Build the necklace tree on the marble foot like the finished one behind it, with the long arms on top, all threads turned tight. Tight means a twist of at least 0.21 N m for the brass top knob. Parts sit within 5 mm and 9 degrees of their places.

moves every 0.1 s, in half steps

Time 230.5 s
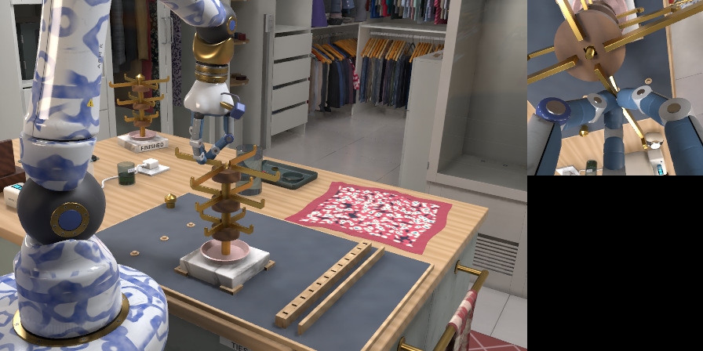C520 R476580504491600503402492484000t500493645i509505646m494502645e446489435

hold
hold
R501498498
hold
hold
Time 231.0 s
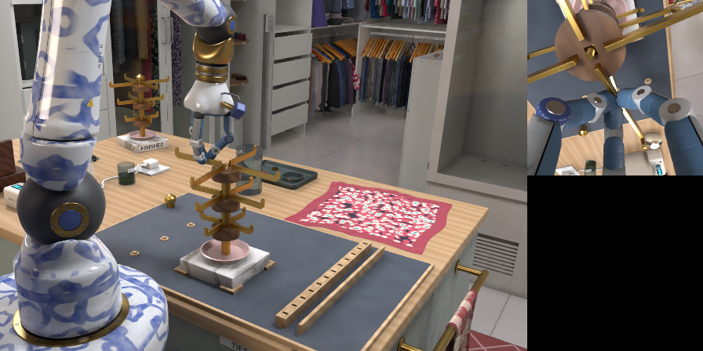C520 R477580504491600503402492484000t500493645i509505646m494502645e446489435

hold
R499500498500500500500t500512493i482489489m516492489
R499498498t500502499i497498498m503498498
Rt500499500i501500500m499500500
Rt500498500i501501500m499502500
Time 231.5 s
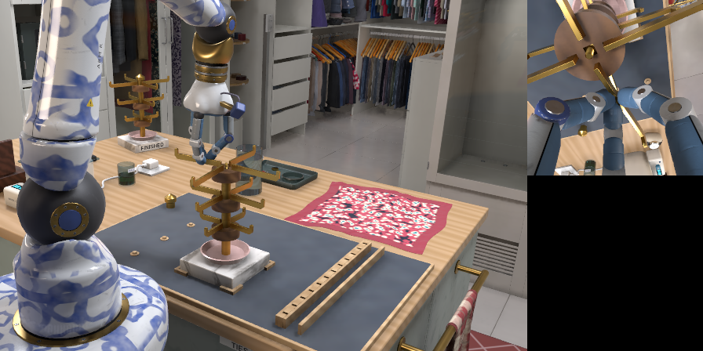C520 R476580504491600503402492483003t500491646i510506647m493502646e446489435

Rt500498499i501501499m498502499
Rt500498499i501501499
Rt500493500i506504499m492506500
Rt500485501i511506500m485510501
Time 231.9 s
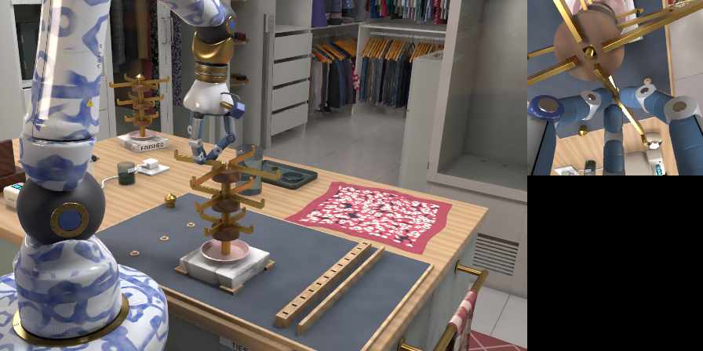C520 R476580504491600503402492484010t500487645i512507646m490504645e446489435

Rt500480501i511506501m486510502
Rt500489501
Rt500497500
Rt500502500i502501500
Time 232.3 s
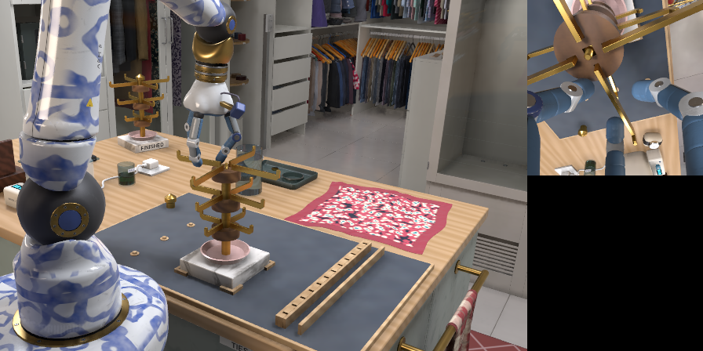C520 R476580504491600503402492484039t500471646i523513647m477514647e446489435

hold
hold
R500490500
R498466501
R489452515
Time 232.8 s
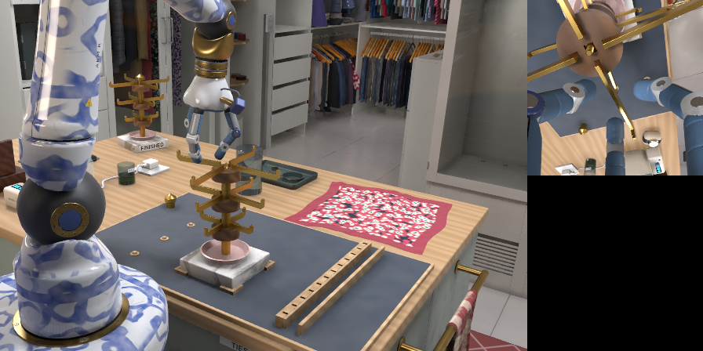C520 R476576504491600503402492484039t500472646i524514647m476514647e445489434

R475454553499498498500
R465476586499494498500
R461516601499494498500
R460550603501494498500
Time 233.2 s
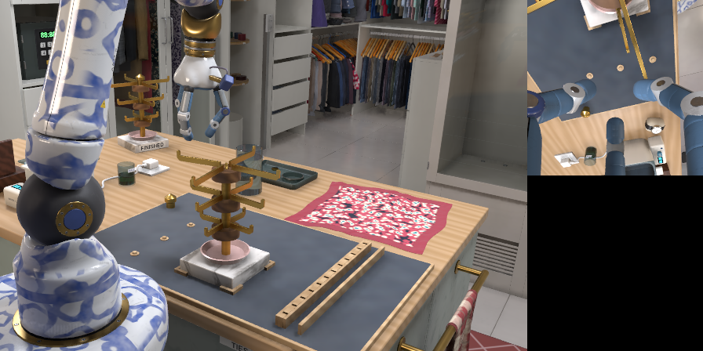C520 R470572520493600501402494481039t500472646i524514647m476514647e453492443

R461568601501494498500
R462576595501494496500
R463580593
R462582591503496497500
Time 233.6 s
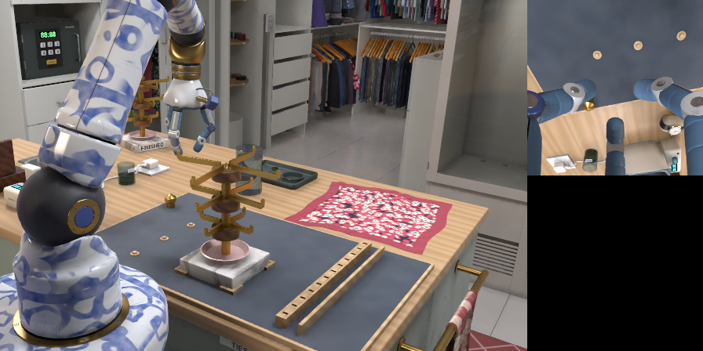C520 R462588542495600500403496477039t500472646i524514647m476514647e462502464

R463580593501494496500
R465580594501494496500
R465582594501494496500
R466580590503494497500
